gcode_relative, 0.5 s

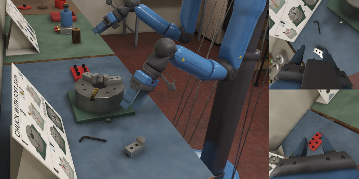R 528 -337 229, 74 -19 -64, -49 -81 -32, 48. L 528 293 166, 51 9 -85, -70 -53 -48, 64. Base. Camera 783 1073 685, -28 -83 -49, -96 29 6

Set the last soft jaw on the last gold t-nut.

T2 G91 G1 X-5.7 Y26.8 Z-46.5 A18.3 B19.3 C-40.5 S63.7
